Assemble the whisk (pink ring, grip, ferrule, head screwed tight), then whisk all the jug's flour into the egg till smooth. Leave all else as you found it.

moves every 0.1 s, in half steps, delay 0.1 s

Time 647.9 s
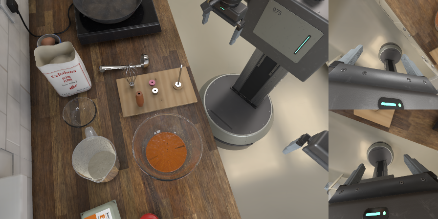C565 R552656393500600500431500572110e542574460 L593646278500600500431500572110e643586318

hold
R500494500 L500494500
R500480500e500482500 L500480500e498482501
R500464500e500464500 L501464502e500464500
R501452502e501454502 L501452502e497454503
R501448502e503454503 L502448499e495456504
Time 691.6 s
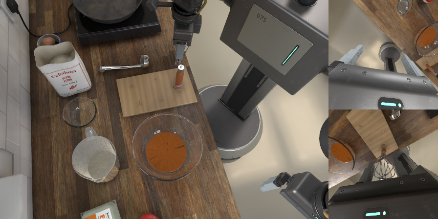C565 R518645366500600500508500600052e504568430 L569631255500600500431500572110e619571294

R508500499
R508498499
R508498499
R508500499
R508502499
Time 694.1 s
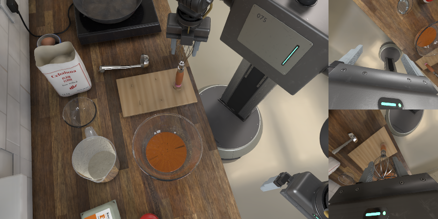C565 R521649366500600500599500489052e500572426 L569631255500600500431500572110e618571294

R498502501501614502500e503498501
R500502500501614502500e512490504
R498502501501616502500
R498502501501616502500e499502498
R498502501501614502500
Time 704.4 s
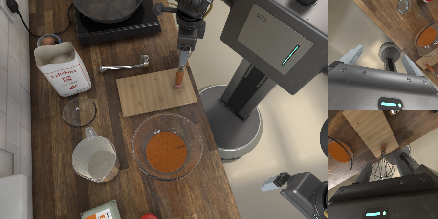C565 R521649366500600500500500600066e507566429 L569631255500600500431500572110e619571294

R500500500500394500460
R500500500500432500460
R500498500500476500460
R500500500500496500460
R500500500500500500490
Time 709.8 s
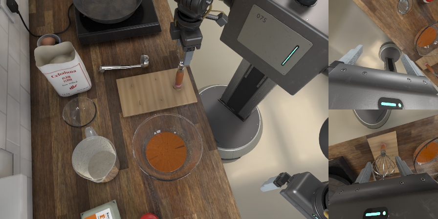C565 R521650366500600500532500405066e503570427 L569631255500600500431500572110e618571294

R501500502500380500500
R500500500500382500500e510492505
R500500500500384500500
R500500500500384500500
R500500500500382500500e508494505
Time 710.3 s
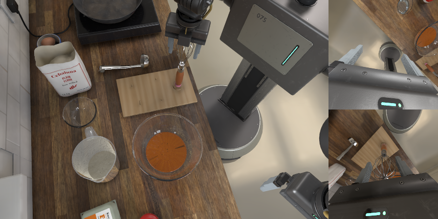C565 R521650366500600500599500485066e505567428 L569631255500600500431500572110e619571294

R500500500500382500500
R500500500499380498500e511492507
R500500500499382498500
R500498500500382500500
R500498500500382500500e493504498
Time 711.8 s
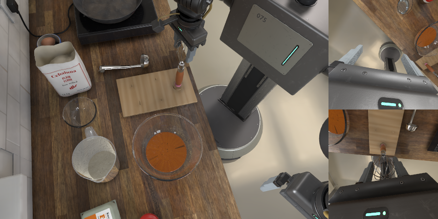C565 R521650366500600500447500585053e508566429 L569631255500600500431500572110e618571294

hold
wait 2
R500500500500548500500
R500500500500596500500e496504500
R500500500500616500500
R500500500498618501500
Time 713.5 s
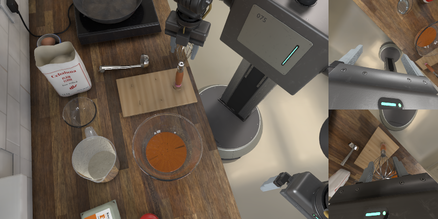C565 R521650366500600500587500451053e502570428 L569631255500600500431500572110e618571294

R498502501500618500500
R500502500502620499500
R500502500502620499500e496506495
R500502500500618500500
R500502500500618500500
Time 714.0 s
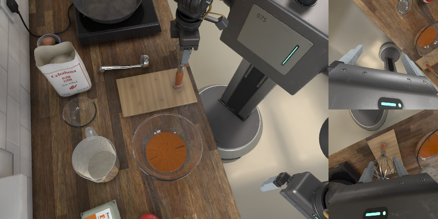C565 R521650366500600500497500400053e500572426 L569631255500600500431500572110e618571294

R500502500500618500500e492506496
R498502501500618500500
R500502500500620500500
R499502498500618500500e505494502
R499502498500620500500e513488506
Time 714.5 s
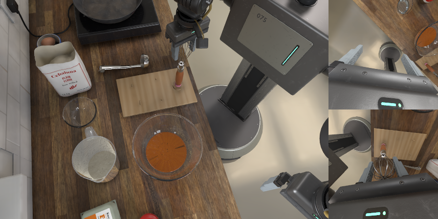C565 R521650366501600500410501457053e498574425 L569631255500600500431500572110e618571294

R500502500501618502500
R501502502501602502513
R498502501500522500500e500500500
R496502501500438500500
R498500501500396500500
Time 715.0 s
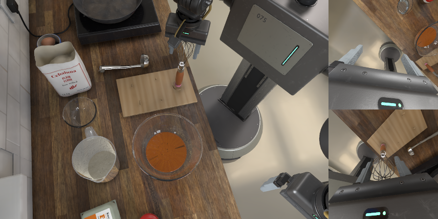C565 R521650366501600500402501518066e499573426 L569631255500600500431500572110e618571294

R503498501500388500500e510492503
R502498499500386500500
R500500500498388501500
R500500500498388501500e508490505
R500500500500386500500
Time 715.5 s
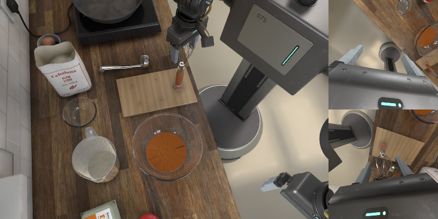C565 R521650366500600500434500425066e500572427 L569631255500600500431500572110e618571294

R501500502500386500500
R500500500500388500500e510492503
R500500500500388500500
R500498500500388500500
R500500500500388500500e510494505
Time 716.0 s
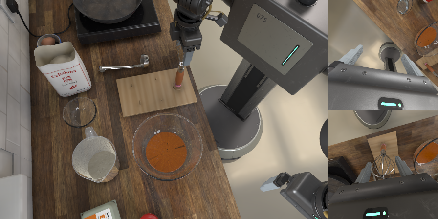C565 R521650366500600500522500402066e503569427 L569631255500600500431500572110e619571294

R500500500498388501500
R500500500498386501500
R500498500500386500500e510492503
R500500500500386500500
R500500500500388500500
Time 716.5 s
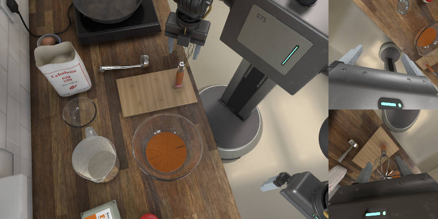C565 R521650366500600500598500480066e505568428 L569631255500600500431500572110e618571294

R501500502500388500500e510492505
R500498500500388500500
R500498500500388500500
R502500499500388500500e510492503
R500500500500388500500e496502500
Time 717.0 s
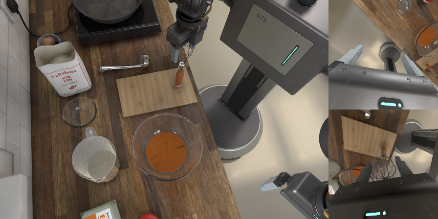C565 R521650366500600500574500567066e507566429 L569631255500600500431500572110e618571294

R500500500500386500500
R500500500500386500500
R500500500500388500500
R500500500500386500500
R500500500500394500460e510492503
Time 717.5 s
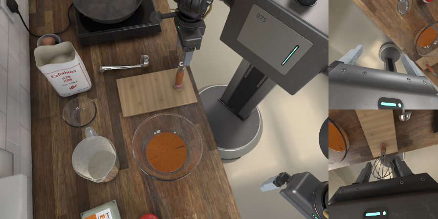C565 R521650366500600500469500595066e507566429 L569631255500600500431500572110e618571294

R500500500500434500460
R501500502500476500460
hold
hold
hold
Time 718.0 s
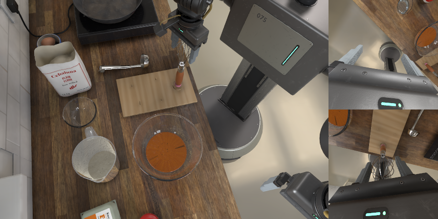C565 R521650366500600500434500575066e509565430 L569631255500600500431500572110e619571294

R500498500500500500460
R502500499500500500490
R502500499500500500490
R500498500500500500490
hold
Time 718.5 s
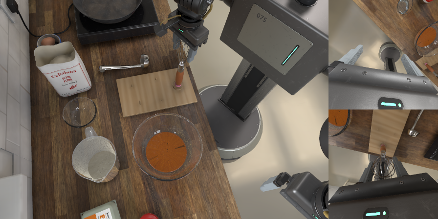C565 R521650366500600500434500575052e509565429 L569631255500600500431500572110e619571294

R500500500
hold
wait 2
R500500500500544500500
R500500500500588500500
R500500500500606500500e492506501
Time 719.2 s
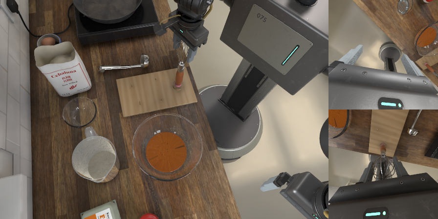C565 R521650366500600500444500583052e508565429 L569631255500600500431500572110e619571294

R500500500500606500500
R500500500498606501500
R500500500498606501500e492504501
R500500500498606501500
R499500498498606501500
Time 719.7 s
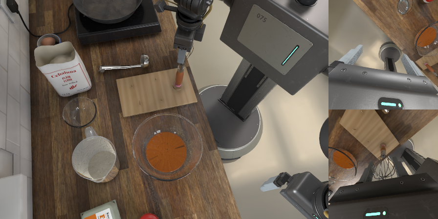C565 R521650366500600500538499593052e506567428 L569631255500600500431500572110e618571294

R499500498498606501500
R499500498498606501500e496504500
R497502499499606503500
R498502501499606503500
R498504501499606503500
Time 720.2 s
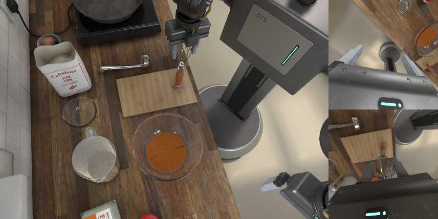C565 R521650366501600500598499520052e504569428 L569631255500600500431500572110e619571294

R497506499501606502500e496504495
R497508499501606502500
R498508501501604502500
R498508501501586502500
R498508501503566501500
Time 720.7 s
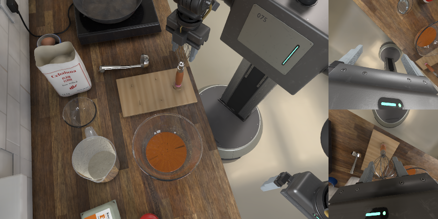C565 R521650366500600500572499431052e501571427 L569631255500600500431500572110e619571294

R498508501503558501500e500502496
R498508501501556502500e499502498
R499508503501556502500e497504497
R498508501502556499500e494504496
R498508501502558499500
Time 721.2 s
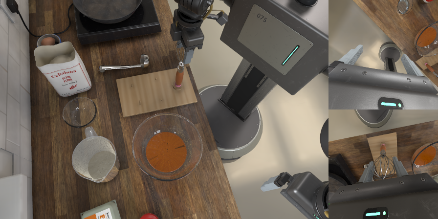C565 R521650366500600499524500403052e501571427 L569631255500600500431500572110e618571294

R498508501502558499500
R498508501502558499500
R498508501500556500500
R498508501500544500500
R498508501500530500500
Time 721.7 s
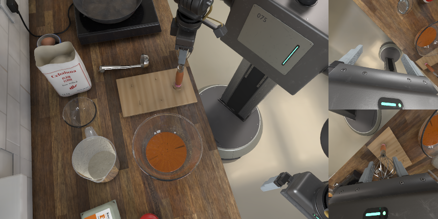C565 R521650366500600500474500403052e500572426 L569631255500600500431500572110e619571294

R498500501500500500500
hold
hold
R500500500
hold
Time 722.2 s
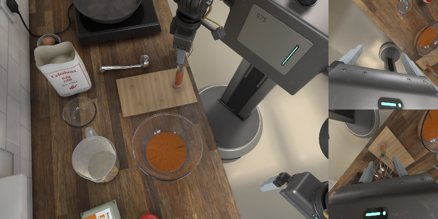C565 R521650366500600500467500405052e499573426 L569631255500600500431500572110e618571294

hold
hold
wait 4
R500500500500488500500
R500500500500480500524
R500500500500484500500
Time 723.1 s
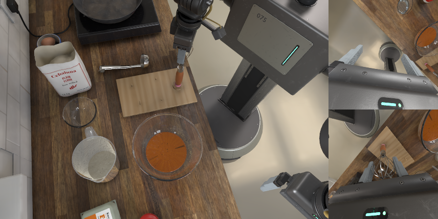C565 R521650366500600500471500404052e499573426 L569631255500600500431500572110e618571294

hold
hold
hold
hold
R500494500
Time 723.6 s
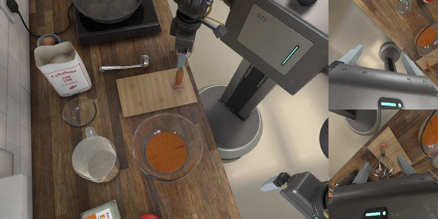C565 R521650366500600500478500403076e499573426 L569631255500600500431500572110e618571294

R500460500
R500422500498498501500
R494404500497488503500e565448531
R480408499494474507500e575444536
R447434496491458510500e549466535
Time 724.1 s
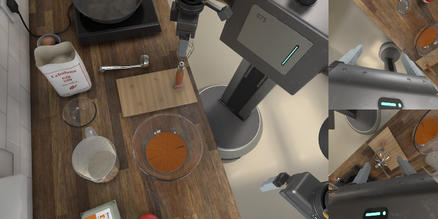C565 R520635365499600498484498401076e507566430 L569631255500600500431500572110e618571294

R412468494489448510476e509492531
R394500490487442511500
R390518485486442514500
R394528479486440514500e443538513
R404532472486442514500
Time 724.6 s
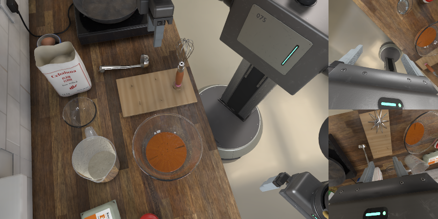C565 R496630363493599485533488406052e509564438 L568631255500600500431500572110e619571294

R409538461486442514500e439548497
R414542453486442514500e440552488
R418544445486440514500
R420544440485440512500e450552474
R425542436485442512500e453554464
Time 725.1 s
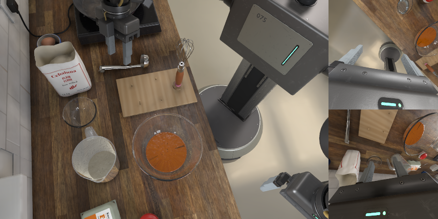C565 R472640351495595469578485439052e494576436 L569631255500600500431500572110e619571294

R428542433486442514500
R430538428486440514500
R435538424485440512500e474554431
R443542421485442512500
R451548420485442512500
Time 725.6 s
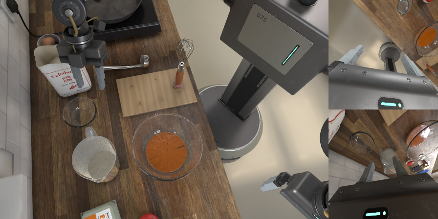C565 R454650333505590457599490490052e485589421 L569631255500600500431500572110e619571294

R468556426485444512500e490564421
R488562438487452511500e490564438
R501556457490468508500
R505540473495484504500
R504518488498494501500
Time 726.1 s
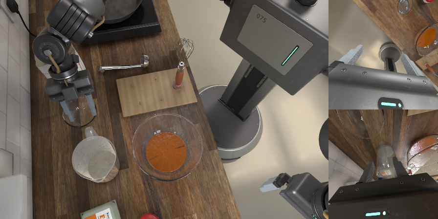C565 R448664318516587453595500531052e483604403 L569631255500600500431500572110e618571294

R503506497
hold
hold
hold
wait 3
R505520492
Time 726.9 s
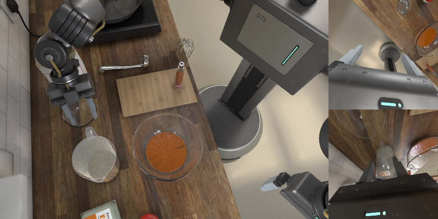C565 R449666317516587453595500532052e483606402 L569631255500600500431500572110e618571294

R511542483
R512558474
R510560469
R509552471
R509538479
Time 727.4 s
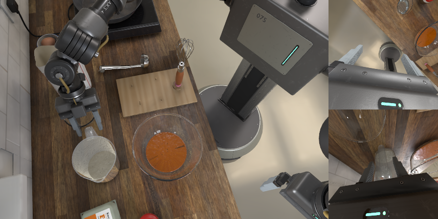C565 R451678311517587453595500532052e482612398 L569631255500600500431500572110e618571294

R507520489
hold
R500498500498500501500
R500498500498500501460
R500500500500500500460
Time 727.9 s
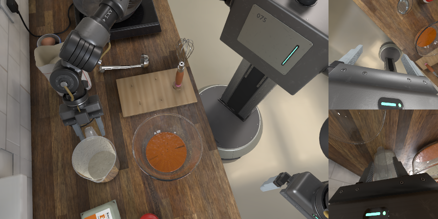C565 R452682309516586452595500532052e481615396 L569631255500600500431500572110e618571294

R500500500500500500460
R500500500500500500460
R501498502500500500472
hold
hold
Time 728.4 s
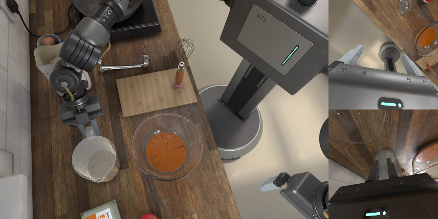C565 R452682309516586452595500532022e481615396 L569631255500600500431500572110e618571294

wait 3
R500498500
hold
hold
R500480500
R500460500
R503442501
